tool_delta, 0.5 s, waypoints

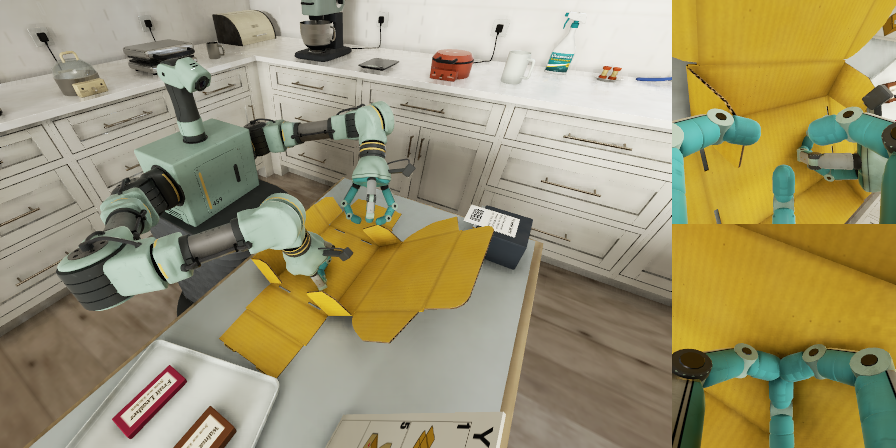R -40 541 468, 24 92 32, -63 40 -67, 0, tips 0 -10 131, 6 1 130, -6 1 130. L 71 439 522, -7 71 -70, -6 -71 -70, 40, tips 0 28 132, 24 -14 133, -24 -14 133. Base. Camera 555, 0 64 76, 100 1 0

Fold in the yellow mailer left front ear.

R499503513500496501500t500501500i501500501m500499500 L500457435501488476501t500501499i500500501m500500500 B500500500
